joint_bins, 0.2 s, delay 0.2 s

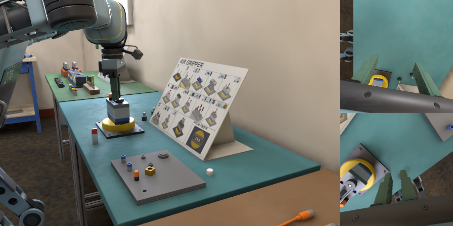R joints 132 35 -106 115 101 -79 95, 437 -133 172, 2 1 -100, -33 -94 -1, 17. L joints 127 65 -77 106 -77 111 -36, 441 362 304, 0 -1 -100, 99 17 0, 68. Torso joints 434. Base. Camera 359 -1083 381, 25 93 -28, 96 -27 -1

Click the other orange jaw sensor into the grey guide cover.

128 154 122 129 123 126 103 38 128 128 128 128 128 128 128 157 128 128 128 128
